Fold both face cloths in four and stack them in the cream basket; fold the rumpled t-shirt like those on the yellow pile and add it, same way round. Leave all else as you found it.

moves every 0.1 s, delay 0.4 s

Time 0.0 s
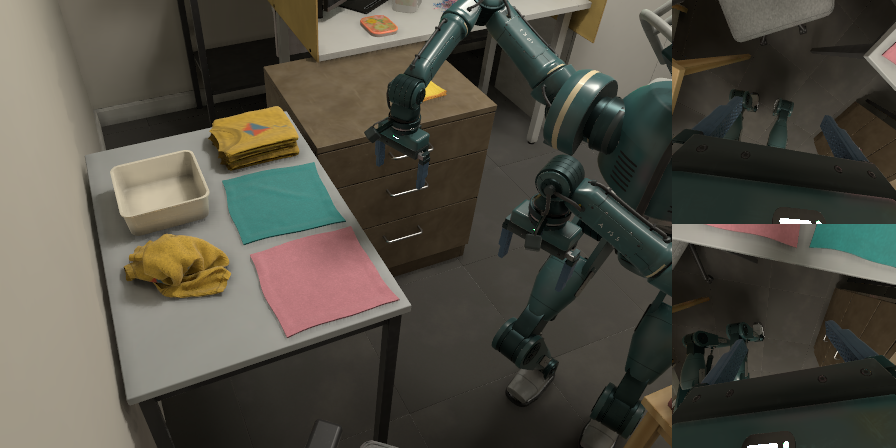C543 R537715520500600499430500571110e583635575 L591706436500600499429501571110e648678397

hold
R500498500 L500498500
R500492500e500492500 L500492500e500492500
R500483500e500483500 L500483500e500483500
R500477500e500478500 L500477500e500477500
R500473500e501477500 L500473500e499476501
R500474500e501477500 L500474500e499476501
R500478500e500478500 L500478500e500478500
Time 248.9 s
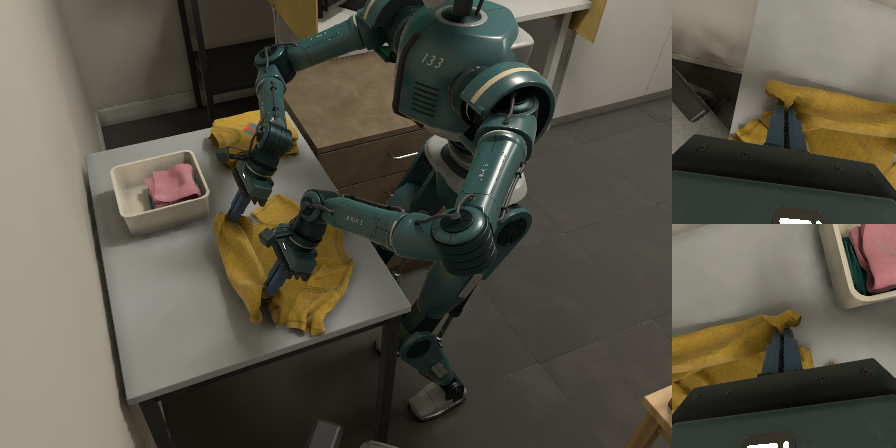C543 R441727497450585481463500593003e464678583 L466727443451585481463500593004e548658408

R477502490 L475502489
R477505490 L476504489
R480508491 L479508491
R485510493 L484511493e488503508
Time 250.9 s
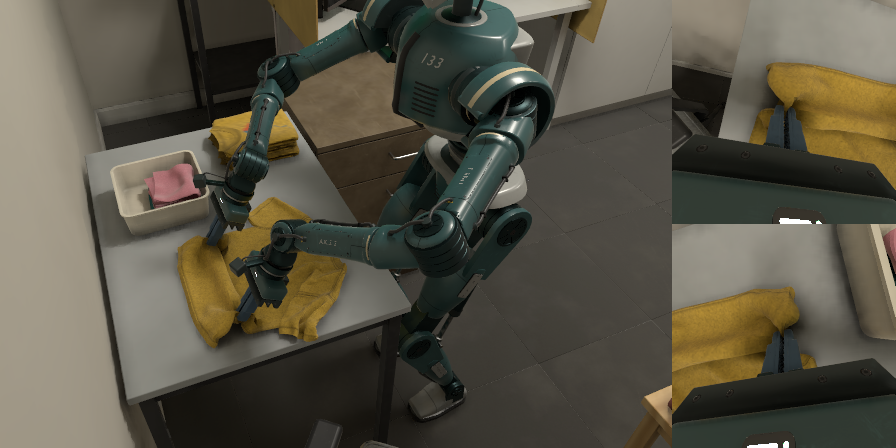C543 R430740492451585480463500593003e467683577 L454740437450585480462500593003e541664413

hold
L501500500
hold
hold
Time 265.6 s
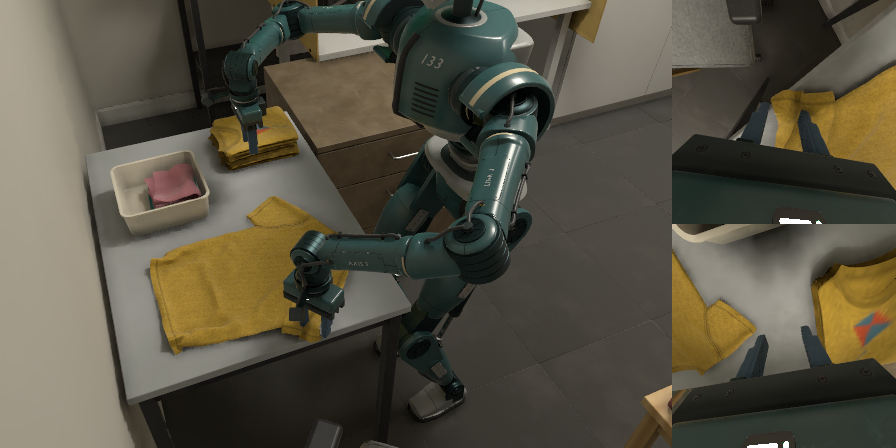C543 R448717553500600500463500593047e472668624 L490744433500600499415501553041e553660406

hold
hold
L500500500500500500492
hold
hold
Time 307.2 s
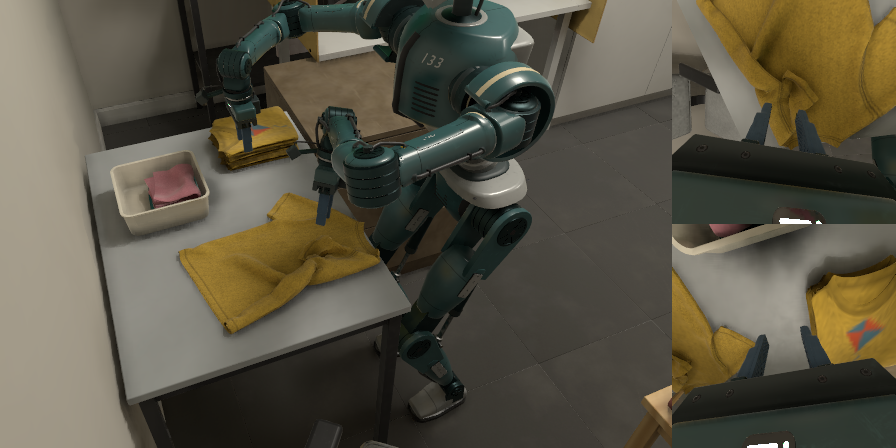C543 R444717554500600500462500593046e472667625 L492720487485594469518534592037e516648434

L471498462509485502503e520502482
L472499462508485502500e514501488
L472500463507485503500e512502491
L473504464505485504500e507506495
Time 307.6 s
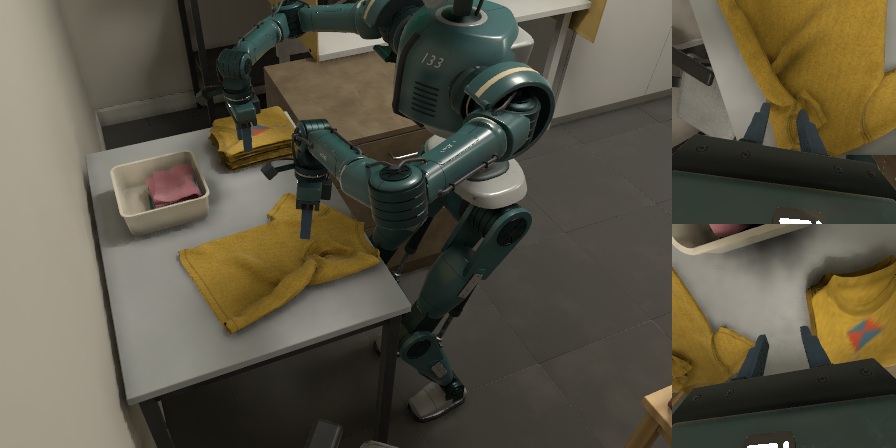C543 R444717554500600500462500593046e472667625 L481718473491598481495518598038e528650421

L474508465502484504504e503506498
L473512465501484504500
L474514466501485504500
L479513473501488504500
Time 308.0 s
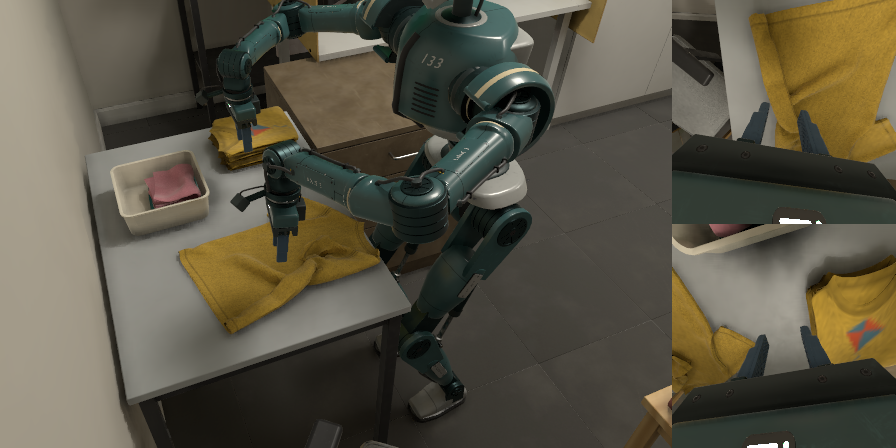C543 R444717555500600500462500593046e472667625 L470718459491599490476507597041e532650417

L485509481501492503500
L492505490500496502500
hold
hold
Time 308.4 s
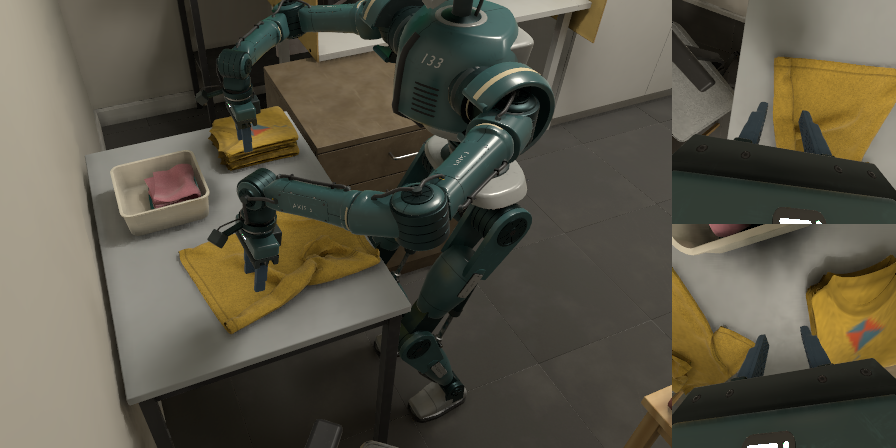C543 R444717555500600500462500593046e472667625 L458723442487599491451502587045e532655417

hold
R509500491500500499496 L500501500
R520500482500499499490 L499502500500499500500
R530501472500498500500 L499503500
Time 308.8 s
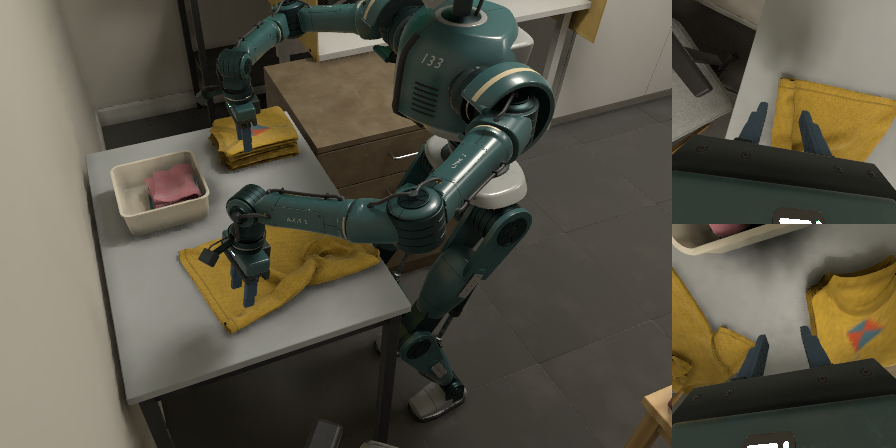C543 R444717555500600500462500593046e472667625 L455725438485598491447500585045e531656418

R535502466500498500495 L498504500
R537502463500498500500 L498504500500499500500
R537503463500498500494 L498505500
R537504464 L498505500
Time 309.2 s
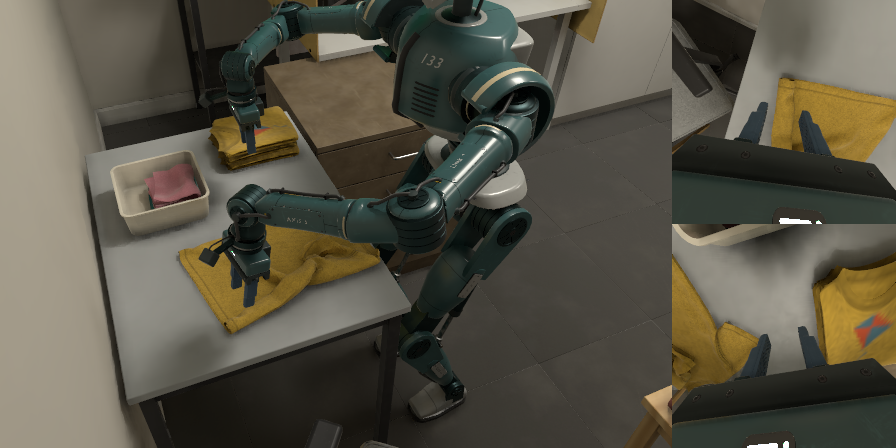C543 R450717549501600500462500592036e470669620 L455726438485598490446500584045e531656418

R536504464500498500494e492508462 L498505500500499500500
R535504463 L498505499
R533504464500498500495 L498505499
R533505463500498500500 L498506499
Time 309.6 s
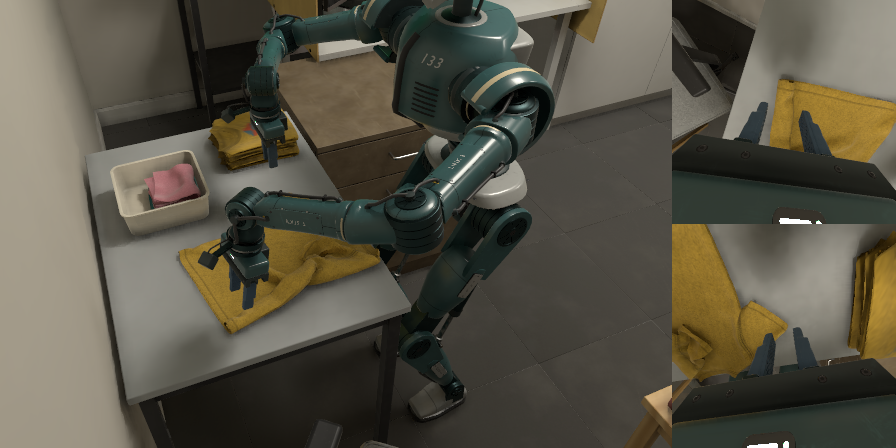C543 R463718535500600500459500591024e467673610 L454727438486598490445500584045e530657419

R532506462500497500497 L498506500500499500500
R533507460499497500500e503500453 L499507500
R533508459499497500500e505495452 L499507499
R532509459499497500500e509498454 L498508499
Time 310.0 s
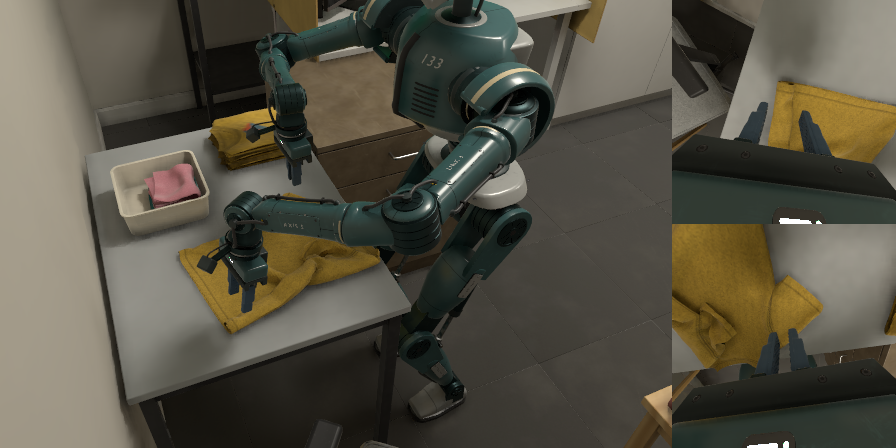C543 R480720517500600500456500590013e464678587 L453730438486598490444500583045e529659420

R531511460500497500496e514503455 L498508500
R528512464500497500500 L498509500
R524512469499496500495 L498509499
R519513476 L498509499
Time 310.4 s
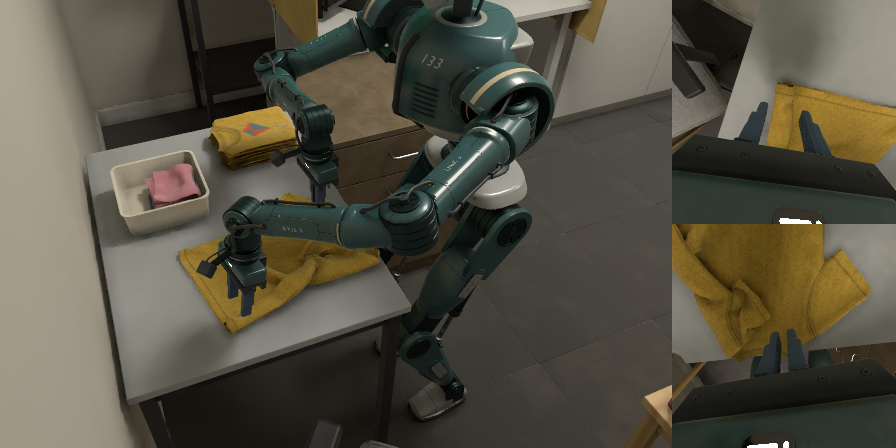C543 R492722502500600500453500588010e465678572 L452732438486599490444500583045e529660420

R514514482499498499500 L498509500
R510515487 L498509500e497501503
R509517490500499500500 L499510500
R507518492 L499511499
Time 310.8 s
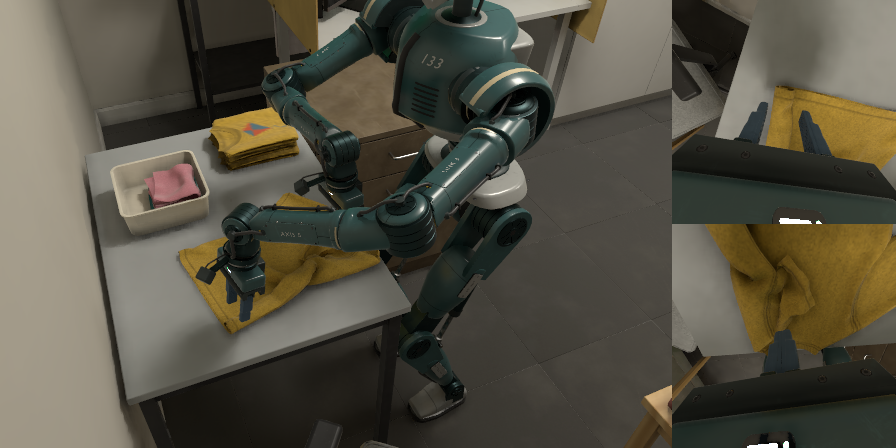C543 R505728485500600500448500586000e473680551 L451737437486598490444500583045e528662422

R505518494 L499511499
R503515496 L499509499
R501511499 L499506499
R501506500
